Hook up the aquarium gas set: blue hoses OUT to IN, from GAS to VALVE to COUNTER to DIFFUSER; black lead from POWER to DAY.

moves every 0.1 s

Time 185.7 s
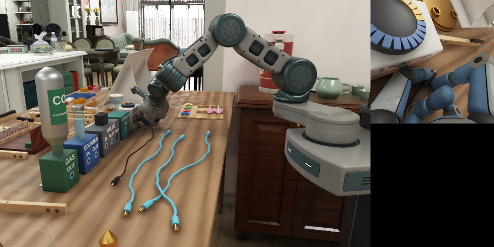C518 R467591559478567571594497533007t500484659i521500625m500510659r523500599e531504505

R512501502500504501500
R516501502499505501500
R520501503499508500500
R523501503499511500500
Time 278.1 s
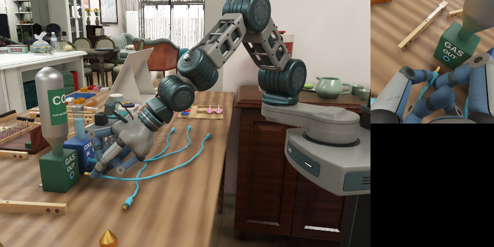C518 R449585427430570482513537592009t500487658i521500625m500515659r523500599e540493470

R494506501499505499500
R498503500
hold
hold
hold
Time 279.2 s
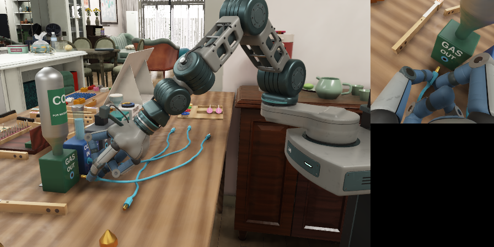C518 R447586427430570485517537591009t500487658i521500625m500515659r523500599e538495468

R490499501500504498500
R489500501500504498500
R489500501
R491500501500501500500
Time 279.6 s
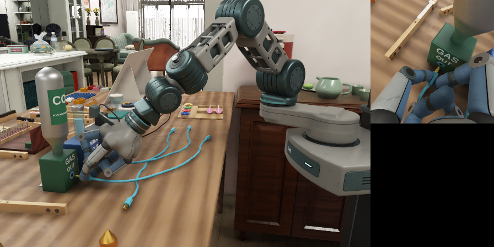C518 R443586427431572488522537590009t500487658i521500625m500515659r523500599e535496467

R492499502
R493499501
R494500501
R495500501
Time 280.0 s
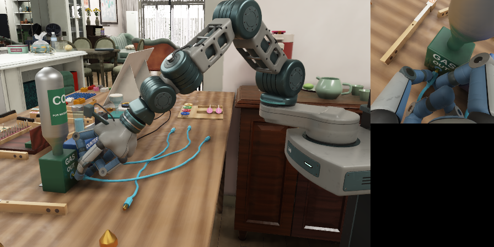C518 R440586428431572488523537590008t500487658i521500625m500515659r523500599e533497467

R495500501
hold
hold
Rt500494502
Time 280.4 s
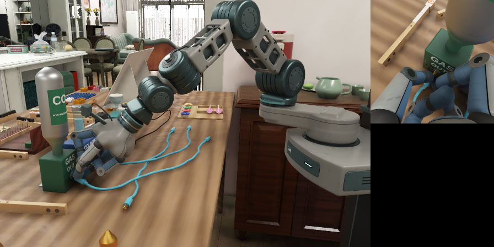C518 R439586428431572488523537590000t500491656i521500625m500509657r523500599e533498467

Rt500489503m500495497
Rt500486504
Rt500497501m500496497
Rt500504499
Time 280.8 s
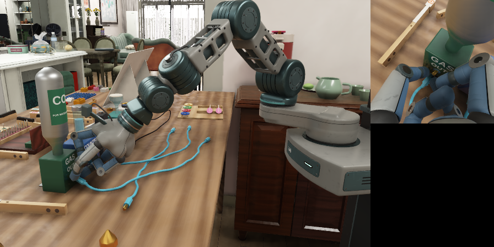C518 R439586428431572488523537590008t500479660i521500625m500506654r523500599e533498467

Rt500507498
hold
hold
R499499500t500503499
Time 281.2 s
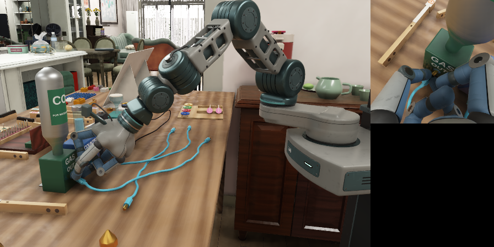C518 R439586428431572488523537590001t500485658i521500625m500505654r523500599e533498467

R499498501t500504499
R499498501t500504499
R499498501
Rt500499500
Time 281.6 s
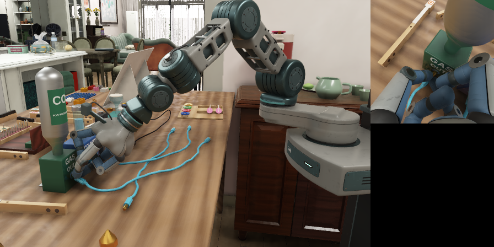C518 R438585429431572488523537590000t500488657i521500625m500505654r523500599e533497467

hold
hold
Rt500497500m500506500
hold
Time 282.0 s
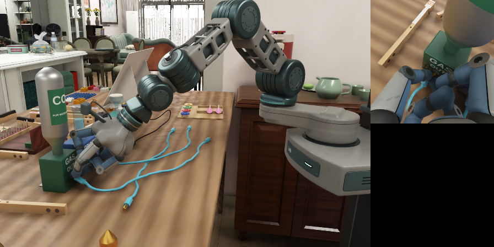C518 R438585429431572488523537590000t500486657i521500625m500506653r523500599e533497467

Rm500506500
Rm500508502
Rm500510503
Rm500511503
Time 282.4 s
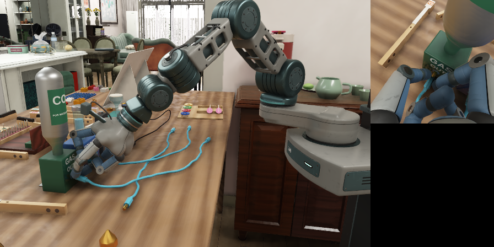C518 R438585429431572488523537590012t500484657i521500625m500515655r523500599e533497467

Rm500509503
hold
hold
R502500499502500500500
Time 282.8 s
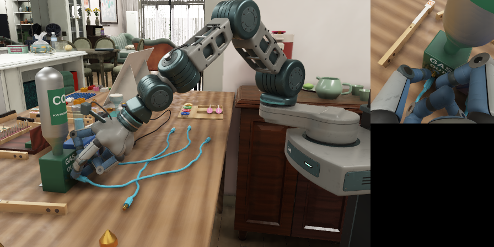C518 R438585429431572488523537590020t500484657i521500625m500524658r523500599e533497467

R504501498505500501500
R506503495510499502500
R508504494514499503500
R510505494516499504500
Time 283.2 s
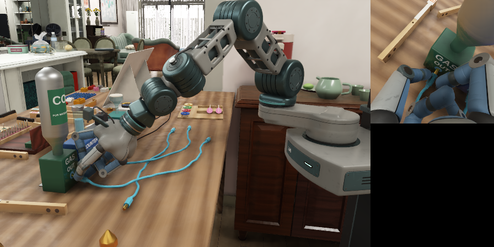C518 R441586427430571496521526594021t500484657i521500625m500524658r523500599e534498462

R510505495517499504500
R508506497516499504500
R506506497514499503500
R504504499510500503500
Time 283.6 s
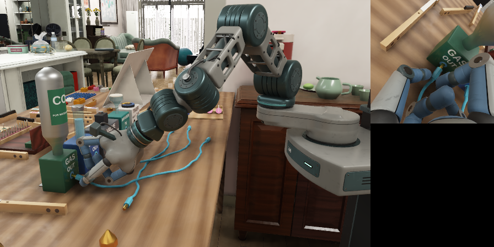C518 R444588426426566510518505598021t500484657i521500625m500524658r523500599e535501451

R502503500506500502500
hold
hold
hold
Rt500506500m500494500
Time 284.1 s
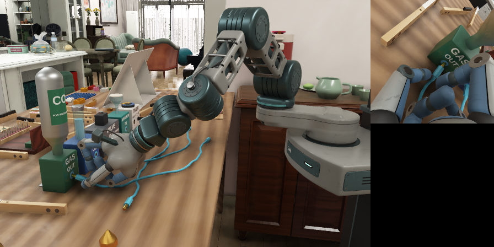C518 R444589426425564514518500598021t500484657i521500625m500524658r523500599e535503449

hold
Rm500494500
Rm500494500
Rm500494500
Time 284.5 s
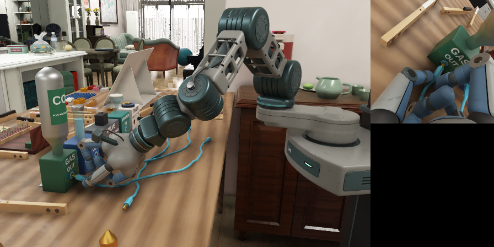C518 R444589426425564514518500598008t500490657i521500625m500517658r523500599e535503449

Rm500494500
Rm500494500
Rt500501500m500494500
Rt500502500m500493499
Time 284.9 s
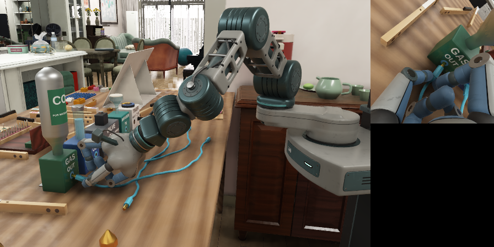C518 R445589426425564514518500598005t500489658i521500625m500512659r523500599e535503449

Rt500504499m500491497
R500500500t500506497m500490495
Rt500508496m500491495
Rt500509494m500493496
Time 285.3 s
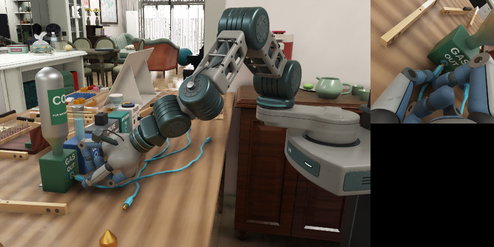C518 R445589426425564514518500598003t500489659i521500625m500511659r523500599e535503449

hold
R500499500
R500498500
R501496500
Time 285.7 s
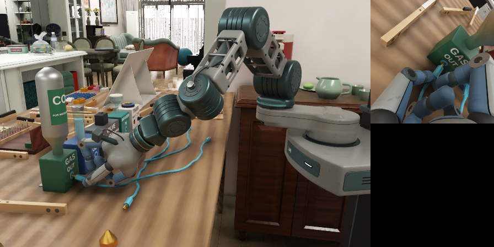C518 R445589426425564514518500598003t500490657i521500625m500512659r523500599e535502449

R501495501
R500495501
R499495501501500500500
R497497501
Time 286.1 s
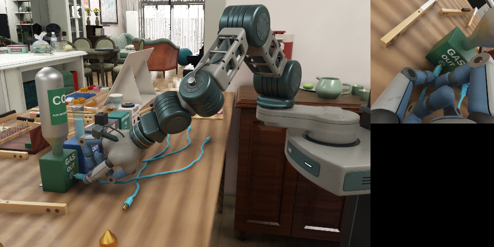C518 R445587427425564514518500598003t500491657i521500625m500512659r523500599e536501449

R496498501
hold
R497499500
R498500500
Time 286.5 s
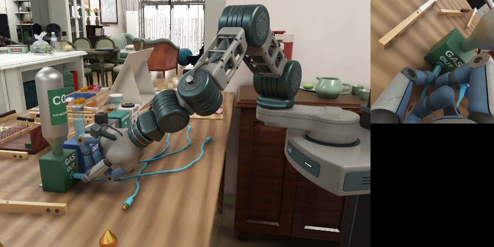C518 R444586427425564514518499598002t500491657i521500625m500512659r523500599e535501449

hold
hold
hold
R498500500
R496499500499499500500
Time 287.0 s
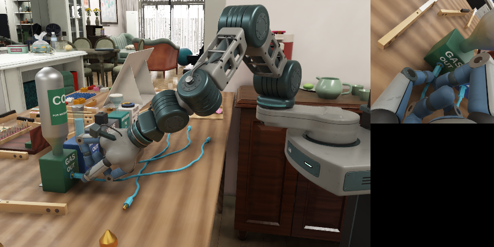C518 R443586427425564514518499598002t500491657i521500625m500512659r523500599e535501449

R494499501
R492499502
R490500503
R490500504
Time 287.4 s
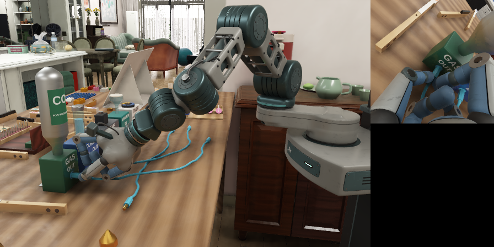C518 R442586427425565513517500599002t500491656i521500625m500512659r523500599e534502450

R491500504t500499502m500496498
R490500505t500498503m500494496
R490500504t500498504m500492495
R491501504t500499502m500490494
